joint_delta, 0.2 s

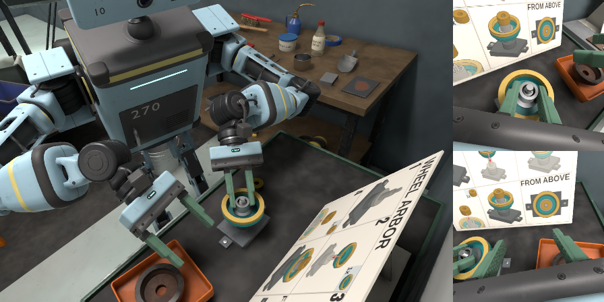R joints 107 47 -72 112 -127 60 45, 618 -149 124, 75 34 -57, 42 -91 1, 80. L joints 95 21 -67 112 34 -79 -127, 574 -11 87, 73 -36 -58, -45 -89 -1, 29. Torso joints 425. Camera 904 -225 586, -65 37 -67, 54 84 -6

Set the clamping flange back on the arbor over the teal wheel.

L500500500500500500500515
